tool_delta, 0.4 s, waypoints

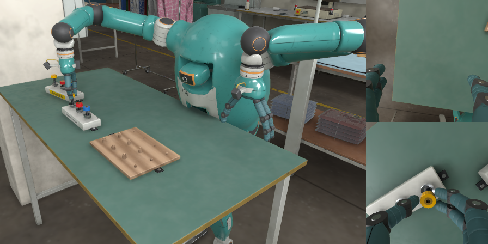R -426 446 1168, 0 100 0, -20 0 98, 23, tips 0 -21 145, 12 20 146, -12 20 146. L 182 392 801, 0 100 0, -74 0 67, 126, tips 0 75 145, 12 -74 147, -12 -74 147. Camera 531, 1 43 90, 100 -2 0

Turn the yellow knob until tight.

R498501500500500418502t500499500i500501500m500501500 L500500500
